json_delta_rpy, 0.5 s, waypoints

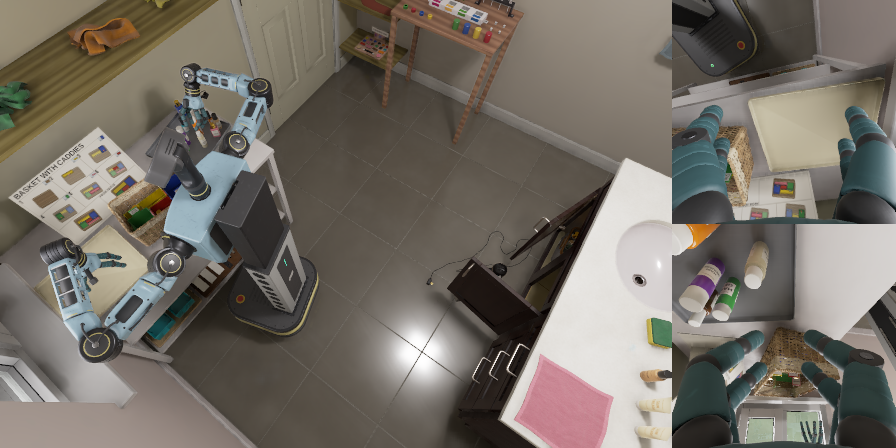R 406 -405 977, 5 49 -87, -99 11 0, 37, tips 19 -26 131, 19 27 131, -19 26 131, -19 -26 131. L 346 314 1022, 4 -3 -100, 50 87 0, 112, tips 19 66 131, 19 -66 131, -19 -66 131, -19 66 131. Base. Camera -588 424 2210, 17 -41 -90, -94 -33 -3

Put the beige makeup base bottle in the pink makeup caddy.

{"right": {"position": {"x": 28.3, "y": -123.5, "z": -18.7}, "rotation": {"roll": -0.8, "pitch": -0.2, "yaw": -28.4}, "thumb": {"thumb_x": 0.0, "thumb_y": -0.4, "thumb_z": 0.0}, "index": {"index_x": 0.0, "index_y": 0.1, "index_z": 0.0}, "middle": {"middle_x": 0.0, "middle_y": -0.2, "middle_z": -0.1}, "ring": {"ring_x": 0.0, "ring_y": -0.1, "ring_z": -0.1}}, "left": {"position": {"x": 0.1, "y": 0.4, "z": -0.2}, "rotation": {"roll": 0.3, "pitch": 0.0, "yaw": 0.1}, "index": {"index_x": 0.0, "index_y": 0.5, "index_z": 0.0}, "middle": {"middle_x": 0.0, "middle_y": 0.1, "middle_z": 0.1}, "ring": {"ring_x": 0.0, "ring_y": -0.1, "ring_z": 0.1}}, "base": {"forward": 0.1, "left": 0.1, "turn_left": 0.0}}
